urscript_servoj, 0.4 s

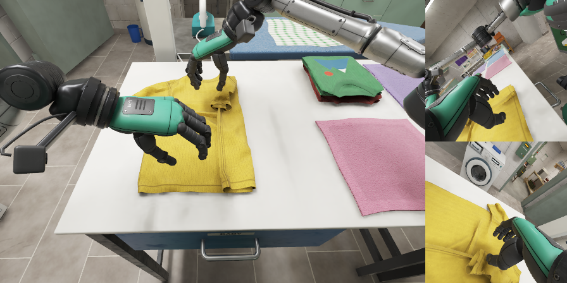R joints 95 22 -81 66 105 -66 -37, 592 11 976, -1 -1 -100, 21 98 -1, 43, tips 15 18 125, 21 75 126, 4 75 126, -13 76 122, -27 78 109. L joints 37 51 -26 133 95 -67 -27, 353 47 992, 4 -33 -94, -8 94 -33, 43, tips 15 -18 124, 21 -76 125, 4 -76 125, -13 -76 122, -28 -78 109. Torso joints 235. Base. Head 0 42. Camera 141 0 1282, 65 0 -76, 0 -100 0
servoj([1.6505, 0.3757, -1.4154, 1.1601, 1.8401, -1.1467, -0.6436]) # right
rq_move(142) # right
set_thumb([0.015, 0.018, 0.125]) # right
set_index([0.021, 0.075, 0.126]) # right
set_middle([0.004, 0.075, 0.126]) # right
set_ring([-0.013, 0.076, 0.122]) # right
set_little([-0.027, 0.078, 0.109]) # right
servoj([0.6381, 0.8952, -0.4565, 2.3234, 1.6518, -1.1699, -0.4782]) # left
rq_move(142) # left
set_thumb([0.015, -0.018, 0.124]) # left
set_index([0.021, -0.076, 0.125]) # left
set_middle([0.004, -0.076, 0.125]) # left
set_ring([-0.013, -0.076, 0.122]) # left
set_little([-0.028, -0.078, 0.109]) # left
set_torso([0.235])
set_base([0.000, 0.000, 0.0000])
set_head([-0.0018, 0.7336])

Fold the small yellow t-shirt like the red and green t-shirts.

servoj([1.5844, 0.4302, -1.4461, 1.2279, 1.7591, -1.0371, -0.5375]) # right
set_thumb([0.015, 0.017, 0.125]) # right
set_index([0.021, 0.075, 0.125]) # right
set_base([0.000, 0.000, -0.0001])
